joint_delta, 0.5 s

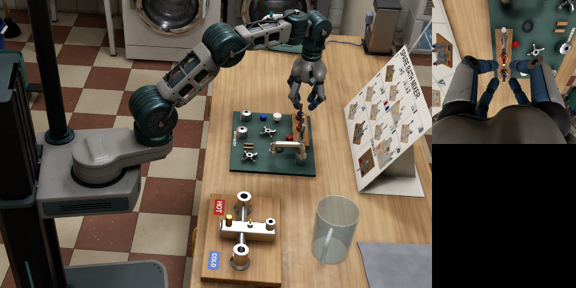R joints -14 -3 44 53 2 84 -109, 695 179 139, 0 0 -100, -56 83 0, 38, tips 0 -29 157, 28 0 157, 0 28 158, -28 0 158. Torso joints 579. Base. Camera 187 -1316 1221, 12 77 -63, 99 -13 3

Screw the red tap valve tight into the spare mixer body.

R503499495545493459505501t500500500i500500500m500500500r500500500 B500500500
